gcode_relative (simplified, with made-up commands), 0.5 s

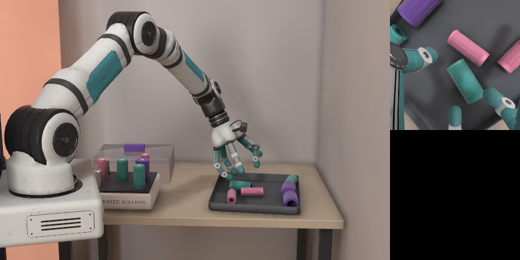R 622 405 75, 38 -25 -89, -74 50 -45, 74, tips 0 -45 147, 113 -37 129, 26 36 147, -26 36 147, -105 -34 136. Base. Camera 84 -1135 554, 24 95 -22, 97 -25 0

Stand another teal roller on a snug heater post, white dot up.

G91 G1 X0.2 Y0.6 Z-31.9 A0.0 B0.0 C0.0 S68.8
M100 (thumb) 0.0 2.6 -0.5
M100 (index) -1.3 0.6 0.5
M100 (middle) -0.7 -1.2 -0.5
M100 (ring) 1.7 -1.6 -0.5
M100 (little) -3.1 -0.9 -2.0
